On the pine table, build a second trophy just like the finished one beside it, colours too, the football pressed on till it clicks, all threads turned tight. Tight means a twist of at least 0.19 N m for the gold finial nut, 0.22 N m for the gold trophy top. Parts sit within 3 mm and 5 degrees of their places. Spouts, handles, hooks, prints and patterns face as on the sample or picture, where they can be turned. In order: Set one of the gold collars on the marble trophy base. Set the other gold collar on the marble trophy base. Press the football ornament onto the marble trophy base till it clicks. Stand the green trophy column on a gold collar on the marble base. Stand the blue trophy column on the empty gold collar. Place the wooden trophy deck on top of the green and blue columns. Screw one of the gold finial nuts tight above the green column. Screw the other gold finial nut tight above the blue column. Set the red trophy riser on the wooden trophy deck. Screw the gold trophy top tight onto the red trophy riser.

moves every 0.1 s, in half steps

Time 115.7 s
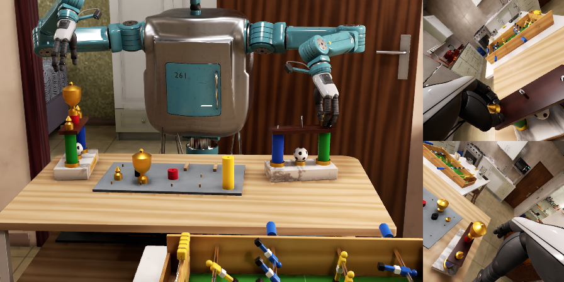C516 R389573734500600500480500402096t515488623i521606624m504606625e355564807 L584611694501600501475499597015t516470624i524440625m506439625e619561776

L500498500500604502500
L500498500498600502500
L500498500498596502500t500478492i498510497m499511495
L500498500500594502500
L500498500500596500500
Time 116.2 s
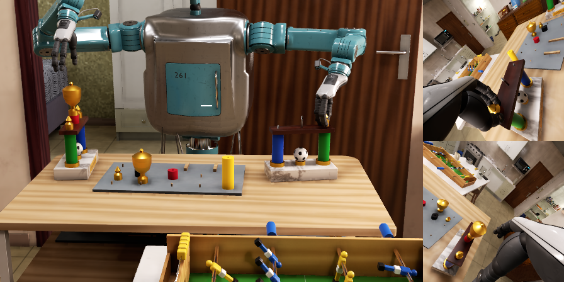C516 R389573734500600500480500402096t515488623i521606624m504606625e355564807 L584611694500600501559499581015t515469624i524440625m506439625e620563781

L502498500500598500500
L502498500500604500500
L502498500500614500500
L502498500500620500500
L502498500500624500500
